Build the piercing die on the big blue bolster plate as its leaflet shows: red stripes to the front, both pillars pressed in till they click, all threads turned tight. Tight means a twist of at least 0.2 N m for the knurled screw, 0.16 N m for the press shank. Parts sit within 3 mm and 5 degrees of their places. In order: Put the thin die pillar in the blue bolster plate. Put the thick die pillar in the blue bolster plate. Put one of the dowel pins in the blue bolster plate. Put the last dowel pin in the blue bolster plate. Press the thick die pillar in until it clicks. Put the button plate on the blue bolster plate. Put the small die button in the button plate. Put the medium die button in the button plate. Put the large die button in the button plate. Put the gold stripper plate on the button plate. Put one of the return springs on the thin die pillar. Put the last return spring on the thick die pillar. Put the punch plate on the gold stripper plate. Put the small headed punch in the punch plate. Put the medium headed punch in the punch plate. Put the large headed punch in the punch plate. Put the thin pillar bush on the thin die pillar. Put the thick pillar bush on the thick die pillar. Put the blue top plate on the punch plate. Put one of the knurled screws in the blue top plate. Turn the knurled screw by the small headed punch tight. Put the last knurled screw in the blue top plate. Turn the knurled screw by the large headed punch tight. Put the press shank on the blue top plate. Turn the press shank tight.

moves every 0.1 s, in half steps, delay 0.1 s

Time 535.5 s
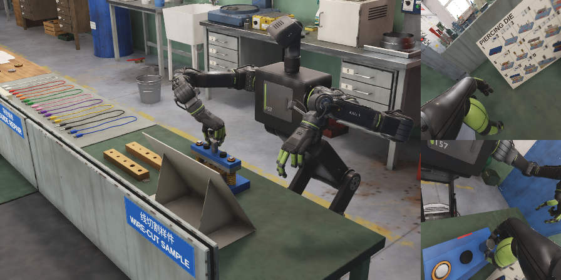C524 R499688679499600501595502469009t513530624i515566625m507543571r490540563l479539557e468647757 L559676603500600500578500563068t515495624i524412626m506411625r490460566l479461559e649654630

R502496502498598500500m500500497l500500498e496442566
R502498502498590500500m500500497r500501497l500500498
R502498502498584500500e515426534
R500496502498580500500m500500497r500501497l500501498
R500496502498576502500
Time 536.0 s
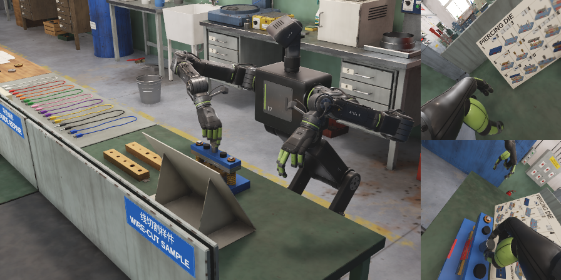C524 R499688679500600501528501404009t514530624i515566625m507543566r490541559l479540554e469628774 L559676603500600500578500563068t515495624i524412626m506411625r490460566l479461559e649654630

R500498502498576502500
R500498502498576500500m500501498r500501499l500501498e527460474
R500498502498578500500e516488463
R500496500500588500500
R498496500500600500500m500501500r500501499
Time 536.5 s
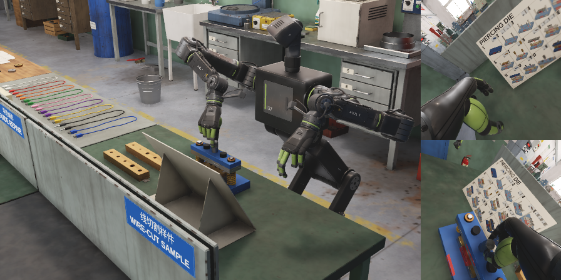C524 R500688679500600500464500407010t514530624i515566625m507544563r490542557l478541551e474619769 L559676603500600500578500563068t515495624i524412626m506411625r490460566l479461559e649654630

R498496500500606502500e558464415
R498496502500608502500
R498496502500610502500e564484414
R498496502500608502500
R498496502500592502500
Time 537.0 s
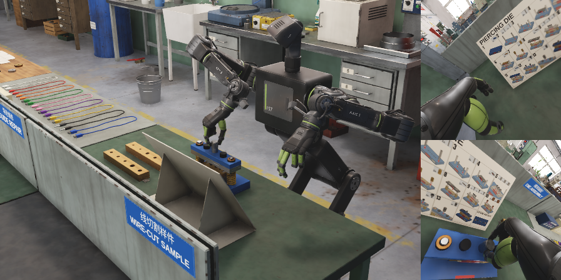C524 R500688679500600500403500477011t514529624i516565625m507545563r490543556l478541551e488612748 L559676603500600500578500563068t515495624i524412626m506411625r490460566l479461559e649655630

R498496502500570500500
R498496504500542500500
Rt505512497i501493498e503510486
hold
hold
